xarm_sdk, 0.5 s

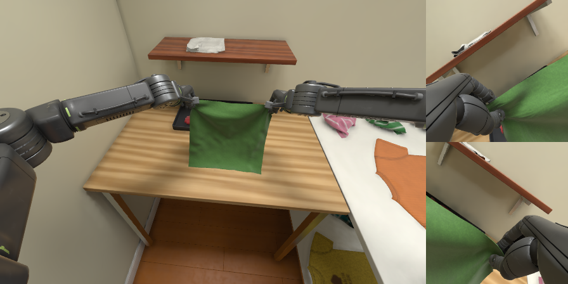R 671 -136 1107, 30 17 -94, 95 -1 31, 0, tips 12 40 101, 14 48 105, 3 46 104, -10 42 103, -24 43 92. L 674 133 1108, 30 -18 -94, -95 1 -31, 0, tips 14 -44 101, 19 -47 107, 3 -37 102, -10 -38 102, -23 -40 92. Base. Head 6 45. Camera 137 8 1472, 71 7 -70, 10 -100 0
right.set_servo_cartesian([671.5, -136.0, 1107.3, 161.9, -9.2, 92.7])
right.set_gripper_position(0)
right.move_thumb(12.2, 40.1, 101.3)
right.move_index(14.1, 48.0, 105.1)
right.move_middle(2.6, 45.9, 104.1)
right.move_ring(-10.2, 42.0, 102.6)
right.move_little(-23.6, 43.3, 91.8)
left.set_servo_cartesian([673.9, 133.1, 1107.7, -161.9, -9.5, -93.5])
left.set_gripper_position(0)
left.move_thumb(14.4, -43.6, 100.5)
left.move_index(19.4, -47.3, 106.6)
left.move_middle(3.4, -37.0, 102.0)
left.move_ring(-10.4, -37.9, 101.9)
left.move_little(-22.8, -40.2, 91.6)
base.move(0.0, 0.0, 0.0)
head.move(5.6, 44.6)

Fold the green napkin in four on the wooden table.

right.set_servo_cartesian([683.6, -136.4, 1106.8, 161.7, -9.2, 92.7])
right.move_thumb(16.1, 59.3, 90.5)
right.move_index(16.3, 32.3, 98.6)
right.move_middle(3.5, 40.1, 101.5)
right.move_ring(-10.2, 41.9, 102.6)
right.move_little(-23.5, 43.3, 91.8)
left.set_servo_cartesian([685.8, 132.8, 1107.2, -161.7, -9.4, -93.4])
left.move_thumb(16.7, -60.5, 90.2)
left.move_index(15.9, -27.0, 97.5)
left.move_middle(3.7, -35.2, 100.9)
left.move_little(-22.7, -40.2, 92.2)
head.move(5.6, 44.8)
